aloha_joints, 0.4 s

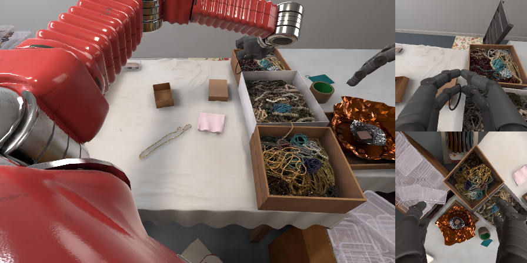R joints 97 7 -65 74 85 -115 -24, 544 3 319, 0 0 -100, 0 100 0, 126, tips 18 -74 147, 18 74 147, -18 74 147, -18 -74 147. L joints 101 42 -107 85 -131 89 11, 676 414 186, 39 63 -67, 81 -58 -7, 0, tips 18 5 146, 18 -8 146, -18 -9 146, -18 8 147. Torso joints 385. Camera 97 55 544, 45 46 -77, 72 -70 0
[1.766, 0.730, -1.869, 1.487, -2.287, 1.557, 0.185, 0.00, 0.018, 0.005, 0.146, 0.018, -0.008, 0.146, -0.018, -0.009, 0.146, -0.018, 0.008, 0.147, 1.701, 0.118, -1.129, 1.287, 1.483, -2.011, -0.412, 1.00, 0.018, -0.074, 0.147, 0.018, 0.074, 0.147, -0.018, 0.074, 0.147, -0.018, -0.074, 0.147, 0.385]

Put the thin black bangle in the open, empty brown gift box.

[1.822, 0.940, -1.865, 1.597, -2.139, 1.624, 0.213, 0.00, 0.018, 0.003, 0.145, 0.018, -0.004, 0.144, -0.018, -0.004, 0.144, -0.018, 0.003, 0.145, 1.709, 0.116, -1.126, 1.287, 1.486, -2.017, -0.409, 1.00, 0.018, -0.074, 0.147, 0.018, 0.074, 0.147, -0.018, 0.074, 0.147, -0.018, -0.074, 0.147, 0.381]
